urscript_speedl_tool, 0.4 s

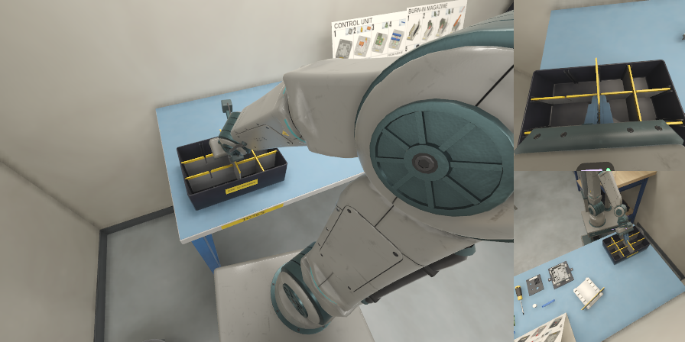R -87 462 452, -24 79 57, 92 0 39, 2. Camera 563, 0 78 62, 100 0 0

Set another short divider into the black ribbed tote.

speedl(in_tool([-0.045, 0.000, 0.058, 0.00, 0.00, 0.00]), a=5)
rq_move(254)
